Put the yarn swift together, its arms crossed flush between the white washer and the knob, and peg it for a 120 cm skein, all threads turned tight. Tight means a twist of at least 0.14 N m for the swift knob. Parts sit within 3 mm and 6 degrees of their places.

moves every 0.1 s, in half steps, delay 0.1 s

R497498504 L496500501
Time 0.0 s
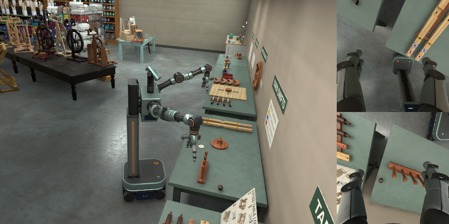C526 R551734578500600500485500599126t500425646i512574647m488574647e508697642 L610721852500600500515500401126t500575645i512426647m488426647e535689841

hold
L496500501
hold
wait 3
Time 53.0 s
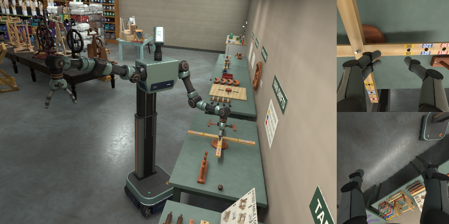C526 R355648558500600500580500560126t500425646i512574647m488574647e391610625 L621761670500600500466500406051t500534645i512466647m488466646e571708731

B561477459
B563476457
B562477458
B560478460
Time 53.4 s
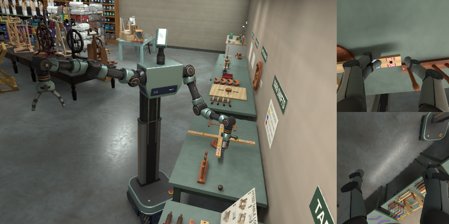C526 R342648548500600500587500550126t500425646i512574647m488574647e386610610 L620761626500600500455500411051t500534645i512466647m488466646e577708693

B557479462
B552481465
B544484470
B536487475
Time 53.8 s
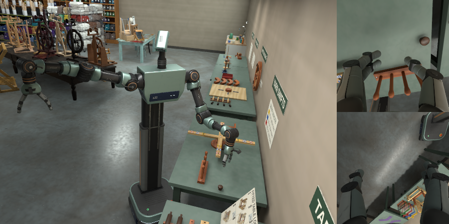C526 R328648538500600500592500540126t500425646i512574647m488574647e380610596 L614761586500600500445500417051t500534645i512466647m488466646e579709658

B528490481
B518494488
B508497495
hold
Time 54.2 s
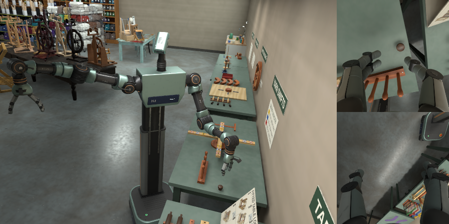C526 R321648535500600500594500534126t500425646i512574647m488574647e376610590 L609761566500600500440500420051t500534645i512466647m488466646e578709640

hold
hold
hold
hold
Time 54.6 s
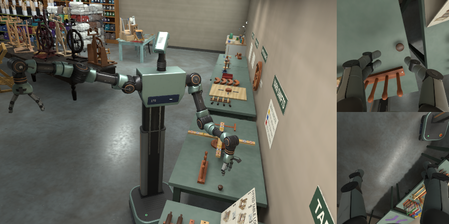C526 R321647537500600500594500534126t500425646i512574647m488574647e376610590 L609760566500600500440500420051t500534645i512466647m488466646e578709639

hold
hold
hold
hold
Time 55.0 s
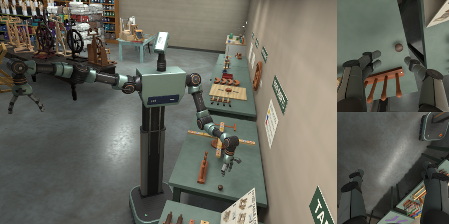C526 R321648535500600500594500534126t500425646i512574647m488574647e376610589 L609761565500600500440500420051t500534645i512466647m488466646e578708639

hold
L498508500
L495520495i500501499
L491540492t500496500i500504499m500503500
